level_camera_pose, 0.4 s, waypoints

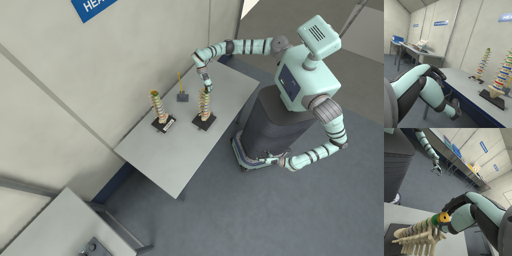R 59 956 764, 0 100 0, 38 0 -92, 23, tips 12 19 105, 20 54 106, 6 55 105. L 381 1183 430, -56 39 73, 83 20 53, 34, tips 13 -7 93, 13 -72 93, 5 -37 62. Base. Camera 2056, -3 89 46, 100 4 0
R515739441500600500538500408023t500500500i500500500m500500500 L595796357444539573583520553034t500500500i500500500m500500500 B500500500

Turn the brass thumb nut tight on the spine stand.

R515739441500600501474501403005t503520495i498490496m499492497 L595796358444539573583520553034t501500500
